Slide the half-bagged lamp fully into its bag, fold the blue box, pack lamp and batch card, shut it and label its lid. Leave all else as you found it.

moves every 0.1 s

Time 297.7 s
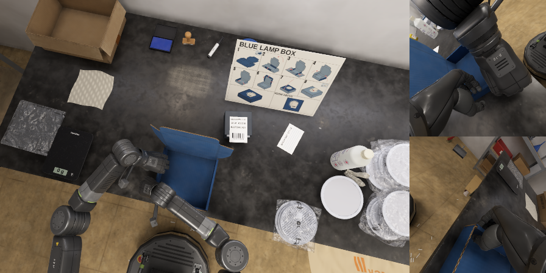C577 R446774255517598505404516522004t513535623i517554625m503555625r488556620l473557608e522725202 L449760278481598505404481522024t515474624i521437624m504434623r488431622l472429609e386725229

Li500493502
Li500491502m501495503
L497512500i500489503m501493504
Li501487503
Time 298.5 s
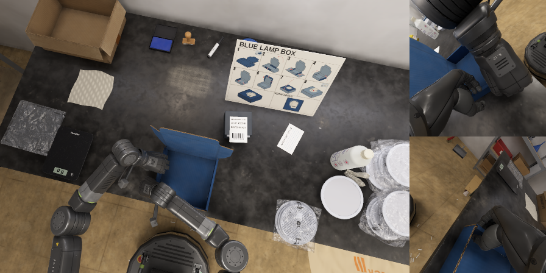C577 R446775255517598505404516522004t513535624i518554625m503554625r488556620l473557608e522725202 L449760279482598505404481522025t515475624i521436624m504434624r488431622l472429609e386725229

R500496499t500499500i499501500m500501500r500501500l500501500 L493481506506503496500t500513500i499467501m500477503r500489500l501490500
R500496499500500500500i497502500m500502500r500502500l500502500 L491475508510505492500t500517500i499463497m500472500r500488500l501487501
R500496498t499499499i499503500m500503500r500503500l500503500 L490475508512507489500i500488498m500485498r500488500
Rt500499499i499503500m500503500r500503500l500503500 L488481506514508488500i500506500m500499498
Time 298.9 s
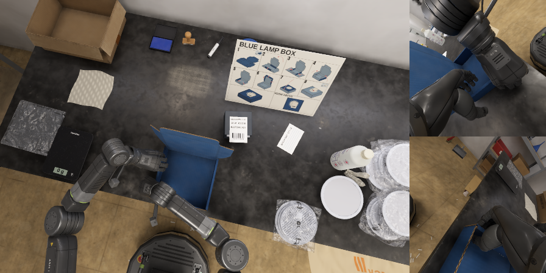C577 R446774256517598505404516522009t513532624i518556625m503556625r488557620l473558608e523725202 L446753282492598517404487526074t515491625i521399624m504405626r488417622l473414610e379724228

R500494498t500496500i499507500m500507500r500506500l500507500 L488484507514508487500i500513502m500507499l500497499
R501478498t501490500i500512500m500512500r500510501l500509501 L488485507513508487500i500509501m500507500
R503459498t502486501i502516500m500512500r500516501l500512501 L488485508513508487500
R512450497500501501500t502483501i503518501m500514501r500518501l499516501 L490486508514508487500i500502500l499497499
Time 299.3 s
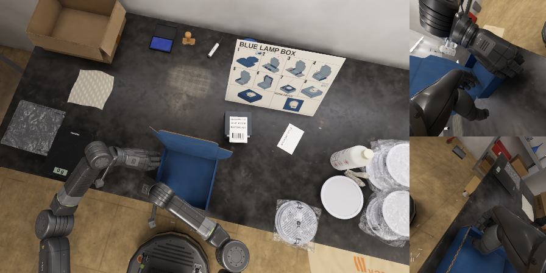C577 R446766255517598505404516522029t514523624i518568625m503567625r488568621l473568609e523721203 L441747286512593535407498536066t515494624i521412625m504412625r488413622l473413610e370728225

R523457498499502501500t501482501i503519501m501515501r500515501l499521500 L493487508514508487500
R538474501499503501500t500482500i502518500m501517501r500519500l500518499 L497487508513508487500
R550490503498503502500t500487500i501514500m500517500r499515500l501512498e532497488 L500487509513508487500
R557500504498504502500l500507497 L500488509514508487500
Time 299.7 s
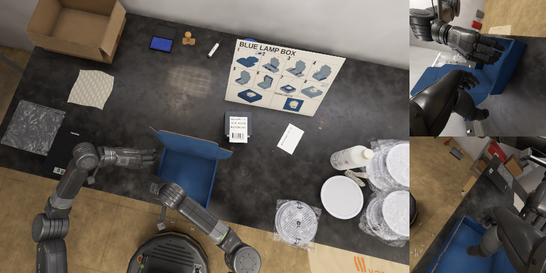C577 R459754256516599503404514525071t515503625i521590626m504587626r488591622l473591609e533716200 L440742291532581549412507546066t515494625i521413625m504413626r488413622l473413610e365732223

R557502504498504502500r500503500 L501488509514508487500
R556502504498504502500 L501488509513508487500
R556502504498504502500m500501500 L502488509513508487500e503507499
R557502504498504502500 L502489509514508487500
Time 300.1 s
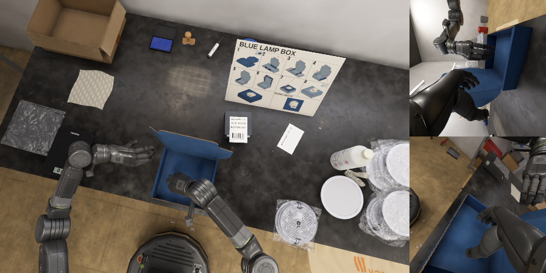C577 R481755258513599500405512530078t515500625i521594626m504593625r488594622l473592608e545719193 L441736295551564558419513557066t515494625i521413625m504413626r488413622l473413610e365736221

R556503503498504502500 L502488509514508487500
R551512503498503502500e518505486 L502488510514508487500
R542523503498503501500 L502488510514508487500
R523538503 L502489510514508487500
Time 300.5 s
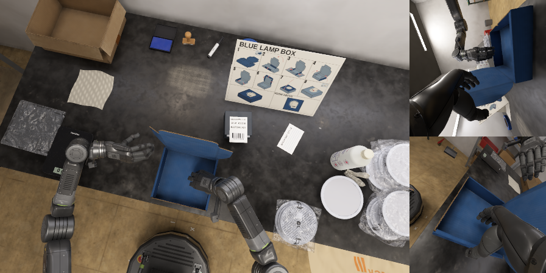C577 R501760259510599497407510534079t515500625i521594626m504593625r488594622l473592608e553721187 L442731299567542562428514568066t515494625i521413625m504413626r488413622l473413610e368739222

R505547501 L502490509513508487500
R494543500 L501493506508505492500
R494529500 L500496502504502497500
R496514500 L500497499
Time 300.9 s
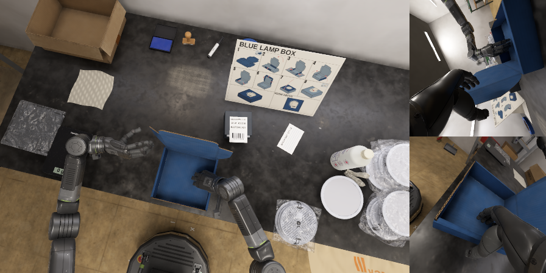C577 R502775260509599496407510535077t515500625i521593626m504591625r488594622l473592608e552728186 L443728302576526560435514575066t515494625i521413625m504413626r488413622l473413610e373739223

Rm500502500
Ri500502499m500503500
hold
Rm500504501
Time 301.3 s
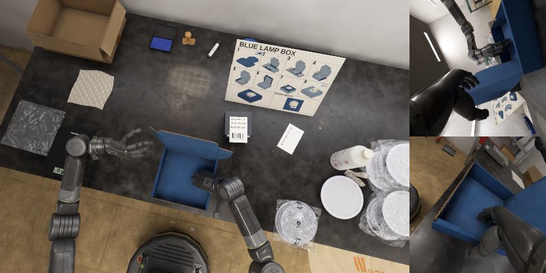C577 R501775261508600497407508535076t515500625i521591625m504591625r488594622l473592608e552729186 L443728302575526560435513575066t515494625i521413625m504413626r488413622l473413610e373739223

Ri500504500
Rm500505501
Rm500506501
Ri500505500m500506501
Rm500507501 L499499501
Ri500505500
Ri500506499m500507501 L500499500
